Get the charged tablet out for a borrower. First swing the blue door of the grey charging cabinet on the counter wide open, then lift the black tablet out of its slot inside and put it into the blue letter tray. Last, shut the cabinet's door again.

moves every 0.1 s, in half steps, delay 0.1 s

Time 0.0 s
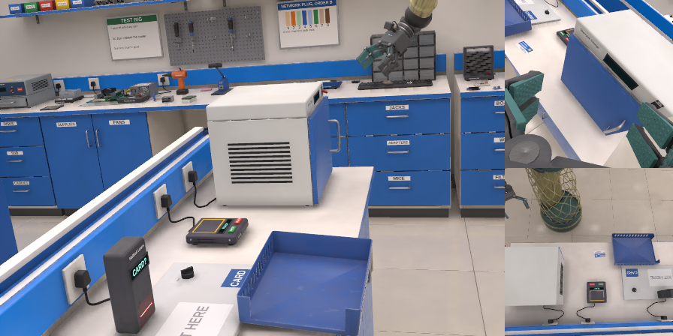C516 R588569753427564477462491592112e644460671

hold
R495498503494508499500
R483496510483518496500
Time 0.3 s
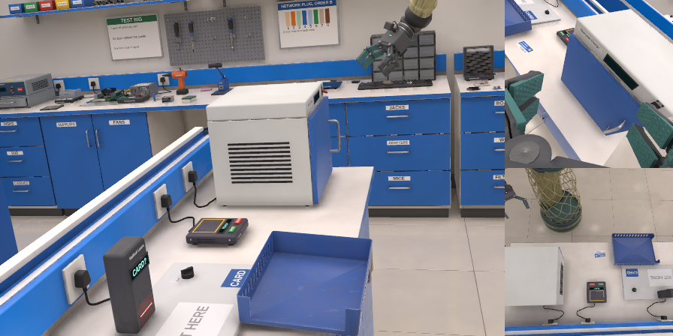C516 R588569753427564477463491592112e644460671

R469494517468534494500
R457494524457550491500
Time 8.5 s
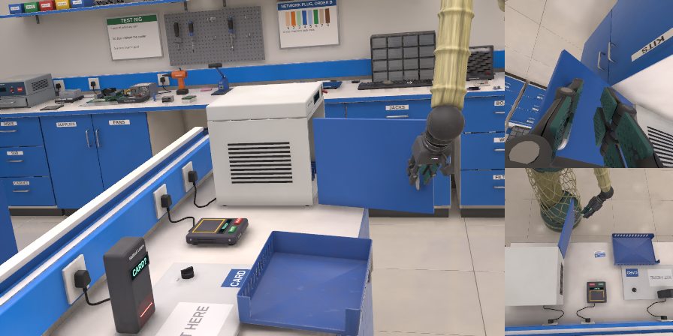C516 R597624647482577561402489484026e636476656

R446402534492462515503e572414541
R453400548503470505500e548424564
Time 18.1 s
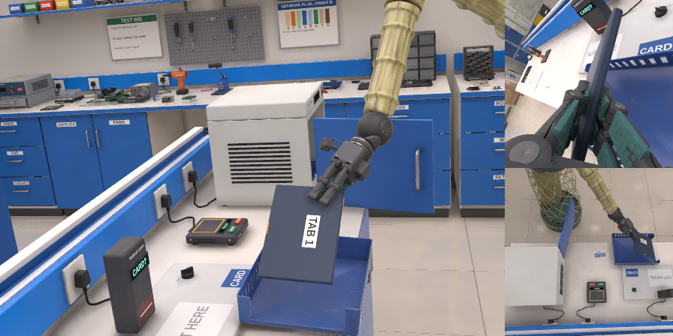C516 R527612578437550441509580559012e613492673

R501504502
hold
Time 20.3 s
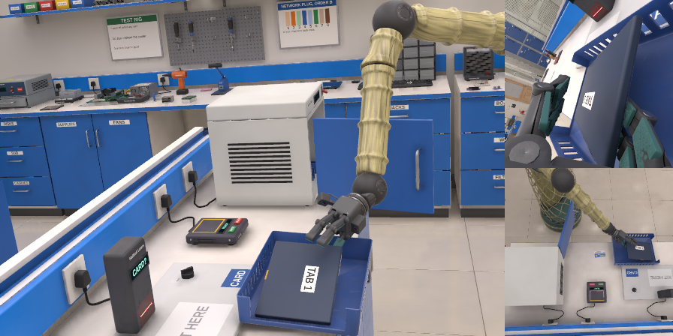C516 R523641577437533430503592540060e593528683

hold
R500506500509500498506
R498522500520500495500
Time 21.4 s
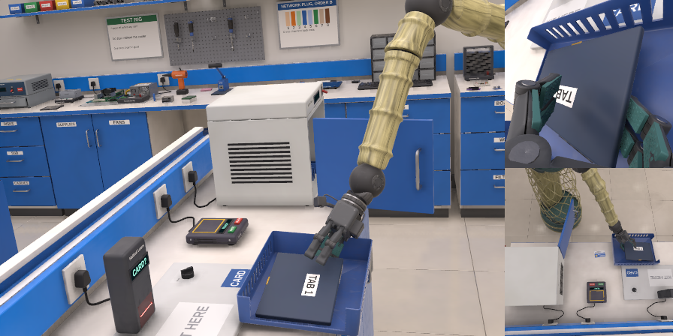C516 R523650579442568456514562577080e614517651

R507482520515502498500
R518454519
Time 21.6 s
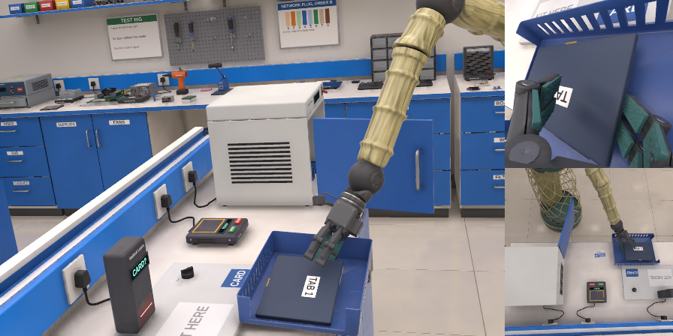C516 R523650582442572461516556581080e618515647

R525432517502502500505
R527422517
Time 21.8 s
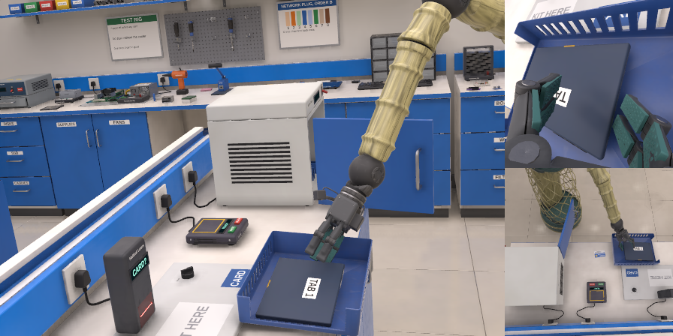C516 R525646583443573462516555582080e619511647

R521430514502500500510
R516448510
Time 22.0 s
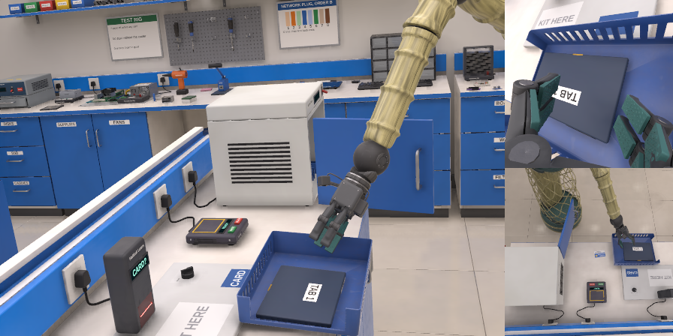C516 R528636585442572463516555582088e624500648

R509470506
hold
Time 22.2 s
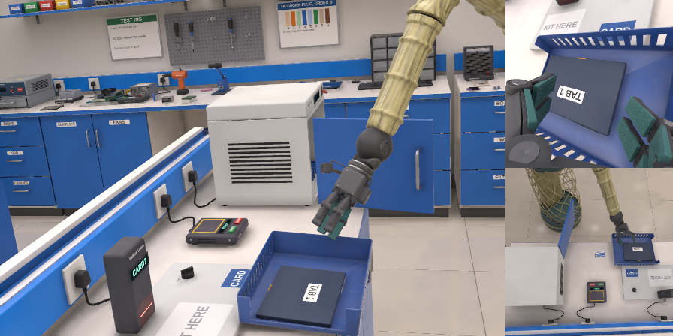C516 R530632586442573463516555582090e625497649

hold
hold
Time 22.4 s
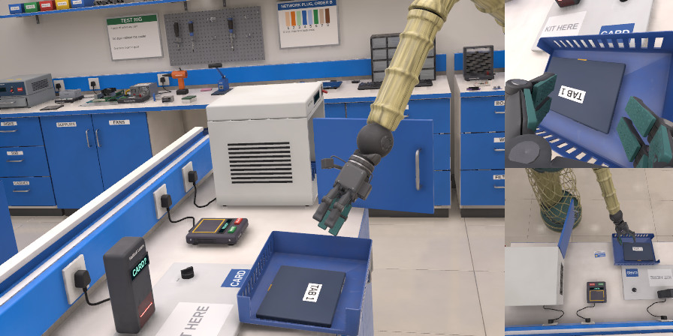C516 R530630586442573463516555582090e626496649

hold
R502494515490512498500
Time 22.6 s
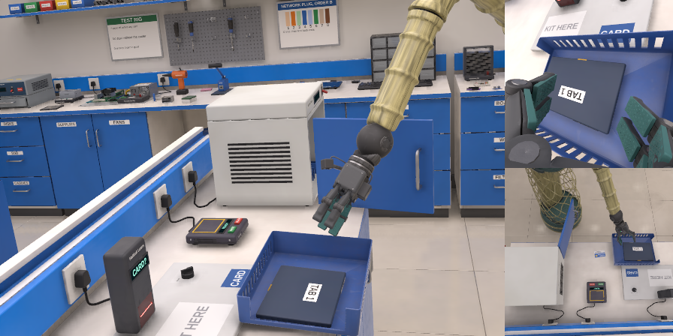C516 R530631586442573463516555582090e626496649

R502488533481528495500e492482523
R500482556471544493500e497472528
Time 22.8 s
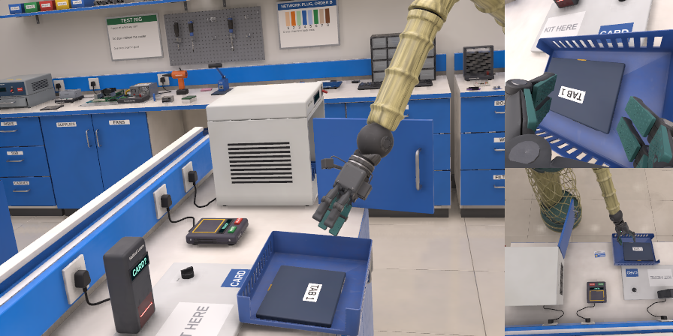C516 R530630589441572463522558578090e625494651

R501478570463558491500e504468524
R505476578459568490500
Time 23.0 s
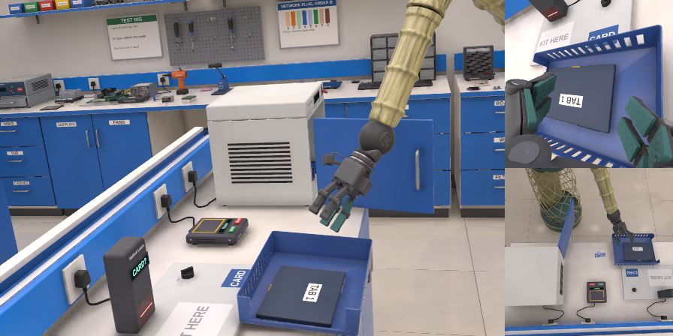C516 R530628595437570466537566565090e625491654

R508474581457574489500
R512476582459574492500e518468511
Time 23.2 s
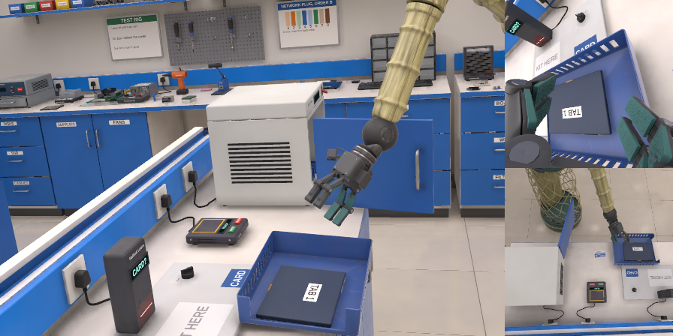C516 R531626601433568470551571548090e626489655

R514478582458574493500
R519480581458576493500
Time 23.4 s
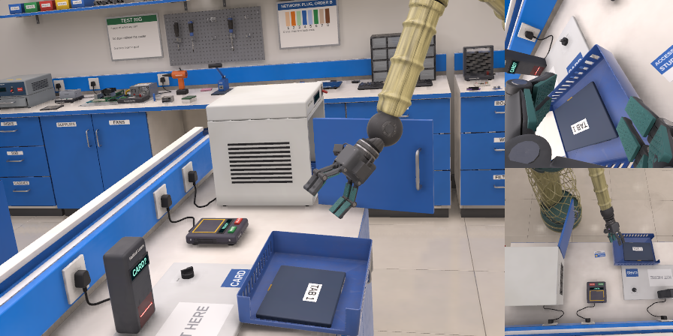C516 R532623612428566481565575512090e628483659

R524482576462574496500
R531484572463574499500e515476506
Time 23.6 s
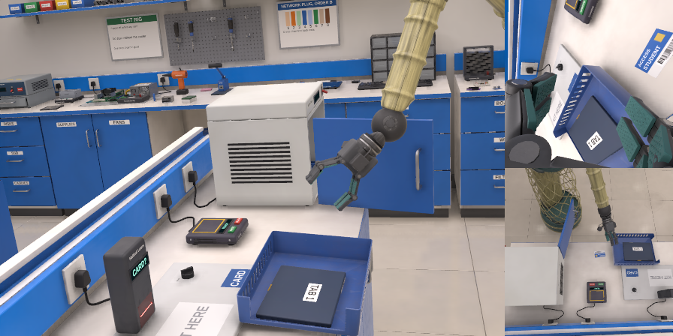C516 R534621621426566491567572482090e630480659

R533486572463576501500e508478517
R533488572462576503500e502480523
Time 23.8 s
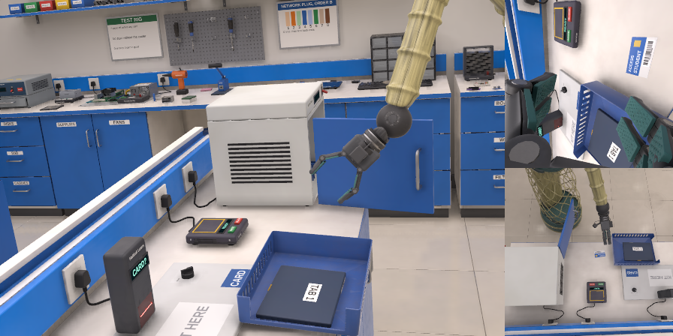C516 R538619628425566502558567454090e630478662

R536490571462576505500e496480530
R539492572460576504500e493480535
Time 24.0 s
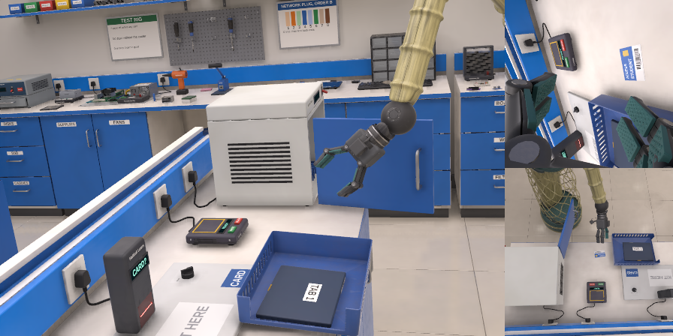C516 R541618636427567513541558430090e630475665

R540496570459574506500e490482539
R541498572458574510500
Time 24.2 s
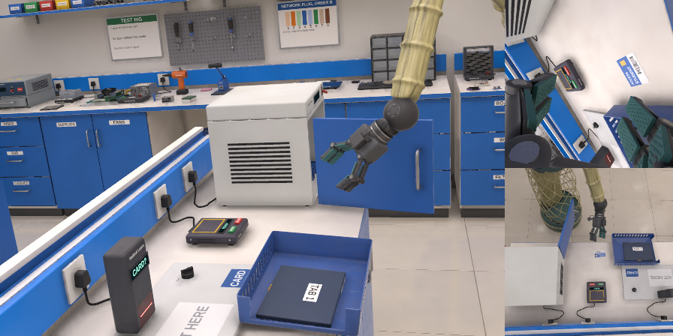C516 R545617644431569522518546413090e629473670

R541502574458576512500
R541504574457574514500
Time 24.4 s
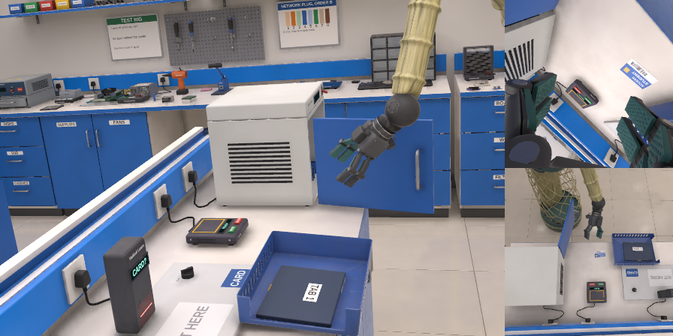C516 R549617650435570528498535406090e628472672

R539502572457570514500
R538502568466554510500
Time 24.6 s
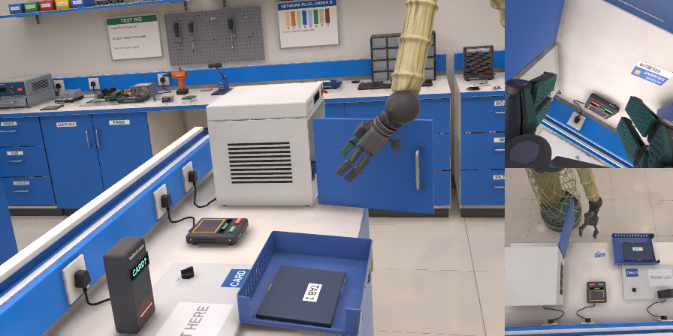C516 R554618660442574534464515408090e627469680

R536502563478536507500
R533500558491518504500
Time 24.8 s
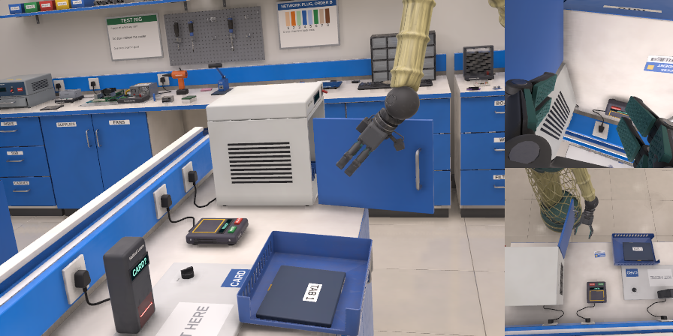C516 R557618665445576536450505413090e626468683

R534498554498504501500
R545498559500498500500
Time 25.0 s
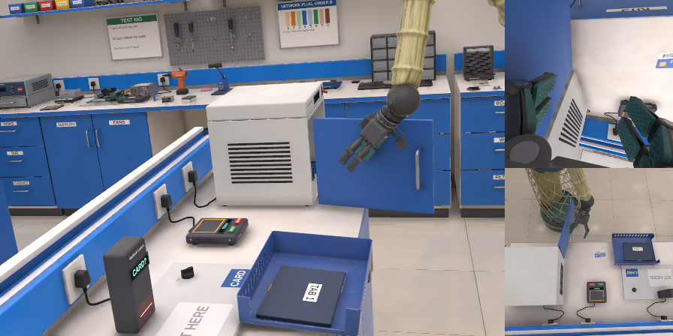C516 R561618672447577536444500417090e627466687

R554496570500496500500
R555496576500494500500
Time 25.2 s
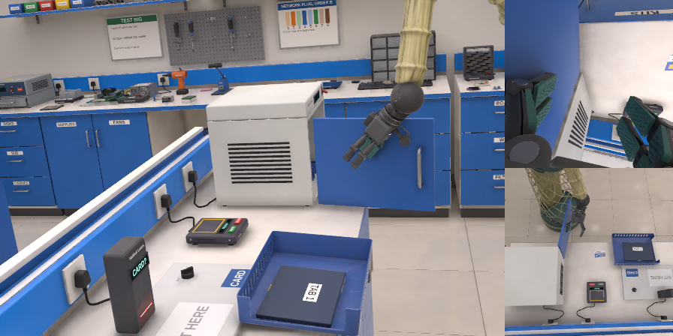C516 R565618678446577535444499417090e628464689

R543498581
R530500584502496499500
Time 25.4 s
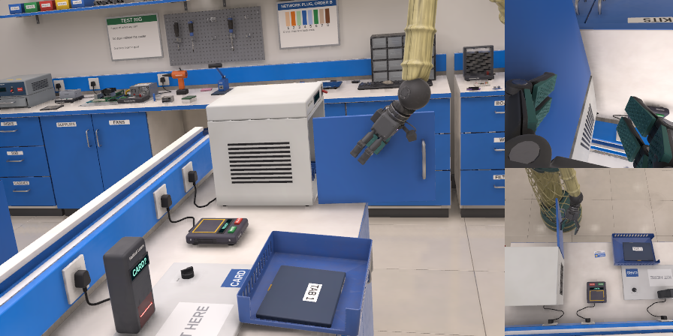C516 R572618689445577534447499415090e629460697

R521500588502496499500
R512498592500496500500
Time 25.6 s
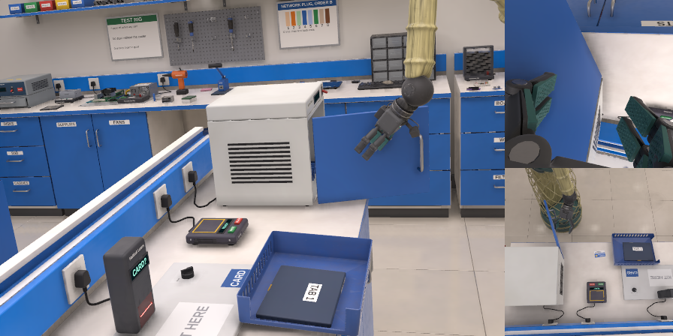C516 R575618698445577533448500414090e629459704

R502498591500496500500e491496591
R487498590500496500500e492500589
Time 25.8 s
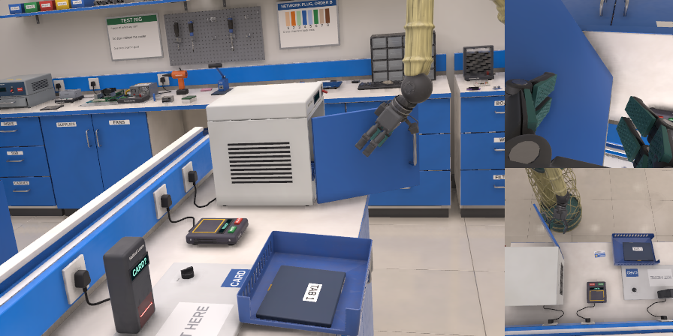C516 R576618708444577532450500414090e628458714

R476500587500496500500e493502583
R465500582500496500500e495504575
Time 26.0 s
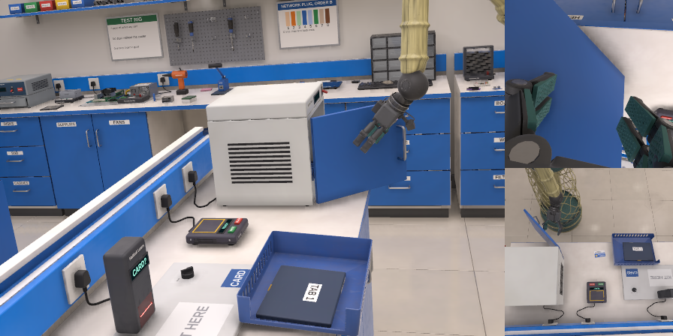C516 R574618718444577531451499413090e627458723

R457500580502496500500e495506567
R449498572e496508557
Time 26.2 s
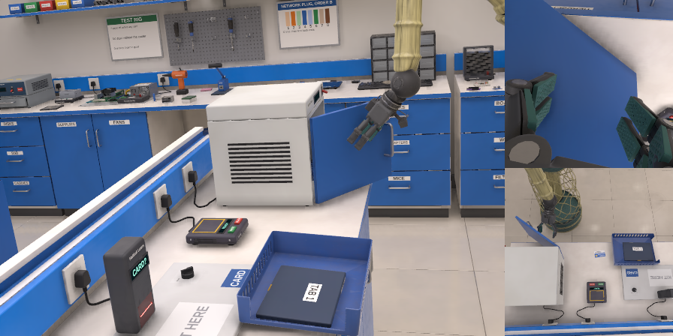C516 R569618727443577530453499412090e626459731

R445498562500498500500
R451500547500496500500
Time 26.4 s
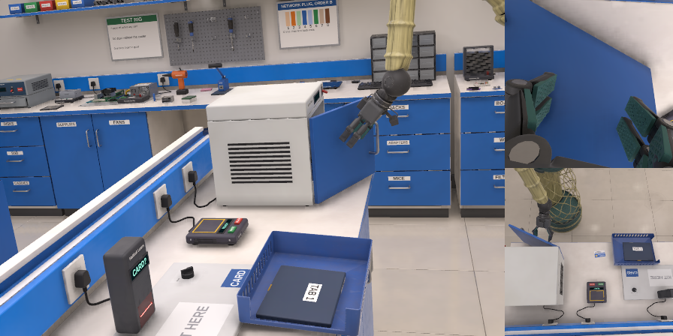C516 R565618733443577530453500412090e626460734

R462498534
R469498525502498500500
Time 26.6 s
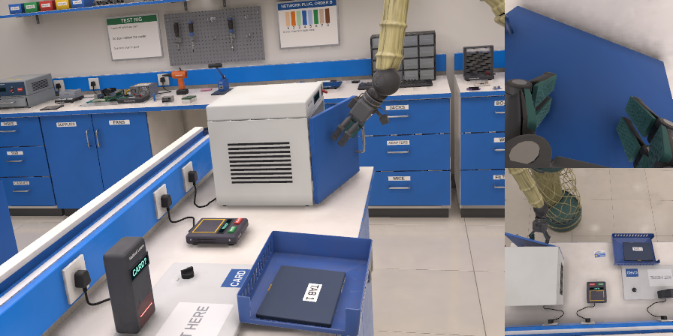C516 R558619740443577528455500411090e626461739

R477496517502498500506
R505496497500498500500
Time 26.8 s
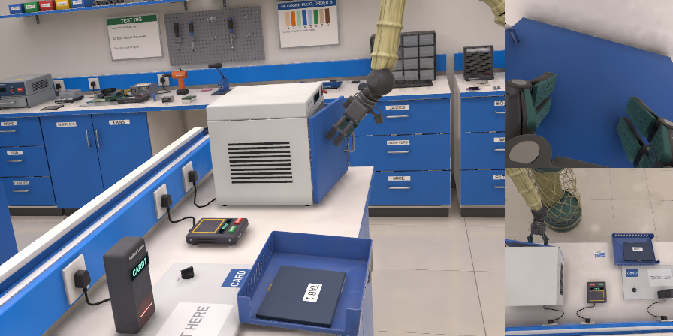C516 R556618742443577529455500410090e625461740

R536496478500500500516
R564494459e512486493
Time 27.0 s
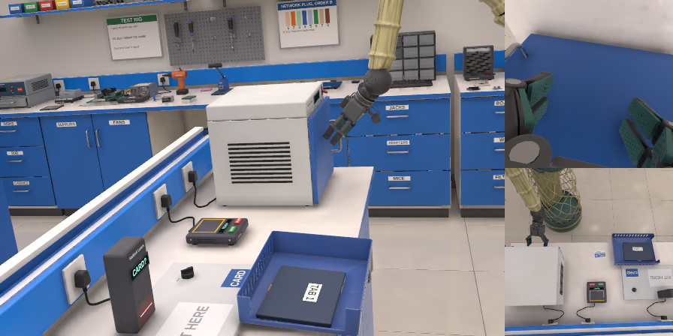C516 R556618742443577528456500410096e626461740

R576492445500500500507
R567494455
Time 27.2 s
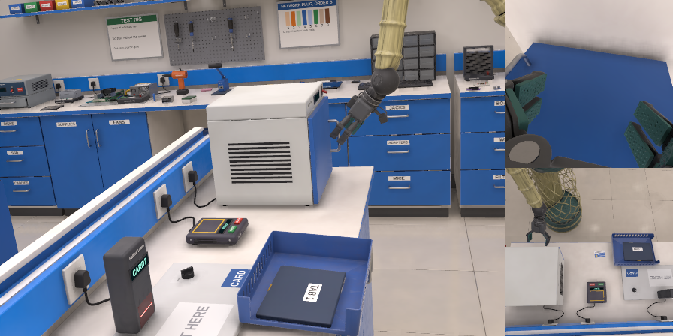C516 R564618737443577528456500410110e628459738

R547498469500500500500
R522500485
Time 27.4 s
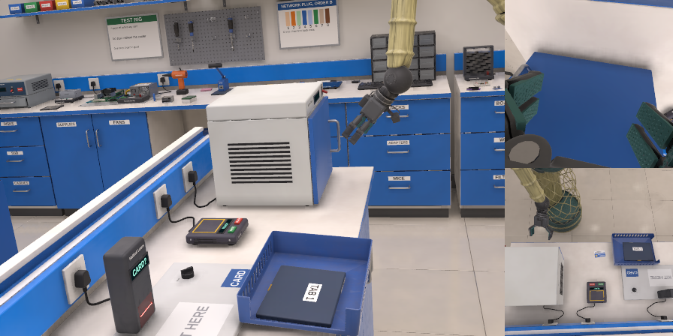C516 R571617732442577528456500410112e629458736

hold
hold
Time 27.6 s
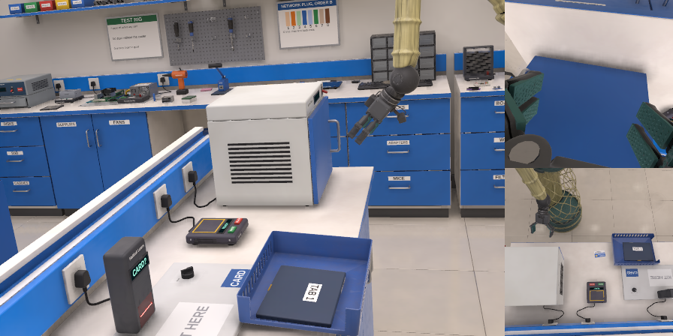C516 R573617731442577528456500410112e629457736

hold
hold
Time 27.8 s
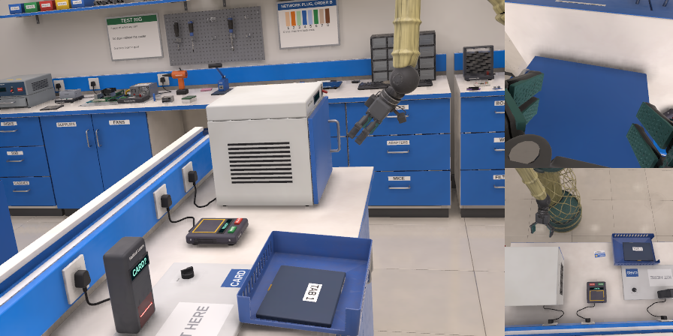C516 R573617731442577528456500410112e629457736

hold
hold
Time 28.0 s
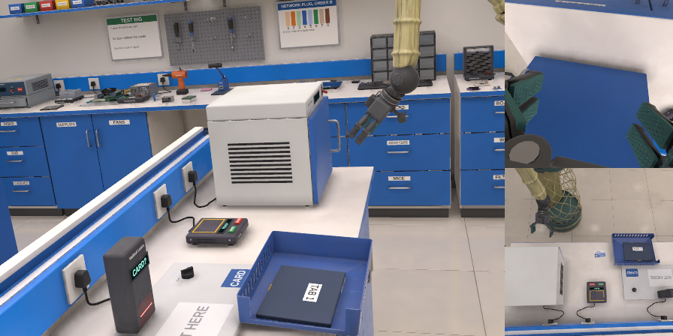C516 R573617731442577528456500410112e629457736

hold
hold
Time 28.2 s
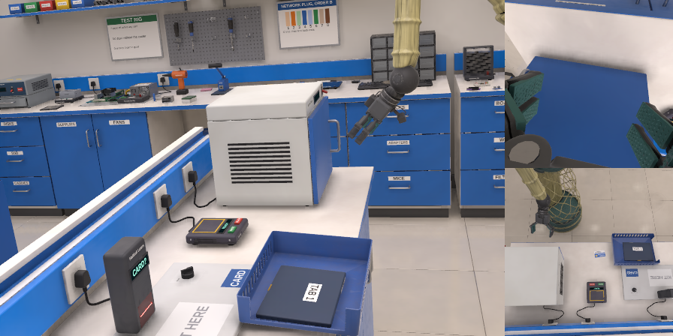C516 R573617731442577528456500410112e629457736

hold
hold
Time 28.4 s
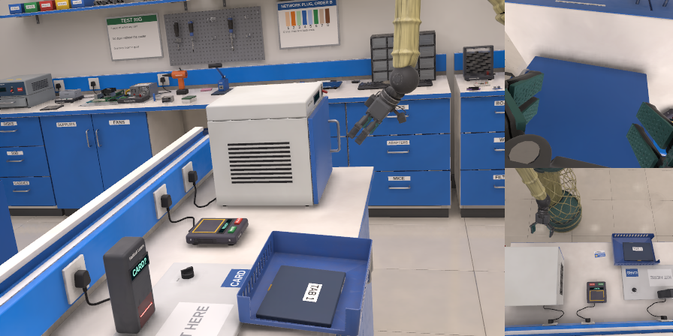C516 R573617731442577528456500410112e629457736

done
